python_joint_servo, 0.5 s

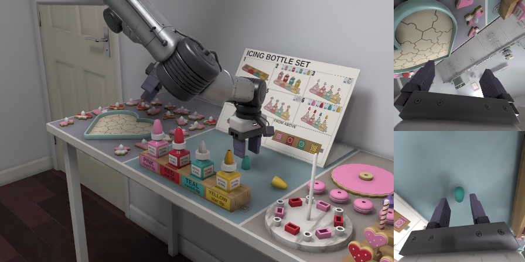R joints 44 21 -87 82 -132 72 -63, 436 -74 57, 0 0 -100, -78 -63 0, 42. L joints -21 45 -30 122 75 -80 34, 114 181 140, -50 -59 -64, 18 -79 59, 94. Torso joints 692. Base. Camera 363 -1196 570, -6 92 -38, 100 6 0
right.servo_j([0.771, 0.370, -1.517, 1.424, -2.297, 1.250, -1.091])
right.gripper.move(0.042)
left.servo_j([-0.371, 0.792, -0.530, 2.127, 1.308, -1.392, 0.586])
left.gripper.move(0.094)
torso.move(0.692)
base.move(0.000, 0.000, 0.000)

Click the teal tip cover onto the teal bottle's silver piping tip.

right.servo_j([0.754, 0.353, -1.523, 1.370, -2.304, 1.211, -1.108])
